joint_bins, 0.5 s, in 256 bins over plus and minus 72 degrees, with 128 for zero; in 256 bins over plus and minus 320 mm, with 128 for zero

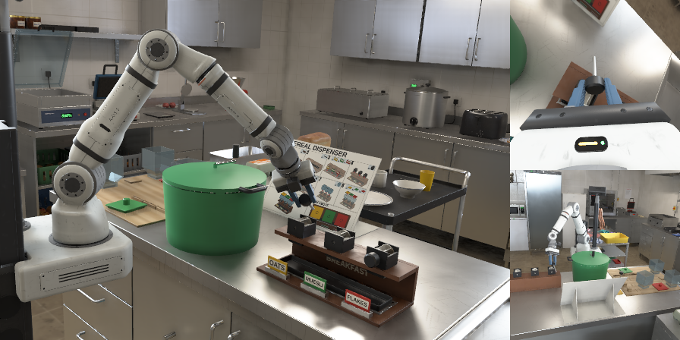R joints 36 26 105 49 29 57, 600 -296 203, 58 4 -82, 60 -69 39, 34. Torso joints 589. Base. Camera -387 -1312 641, 60 76 -25, 79 -61 5

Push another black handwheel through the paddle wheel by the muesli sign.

147 130 135 164 143 99 0 128 128 128 128
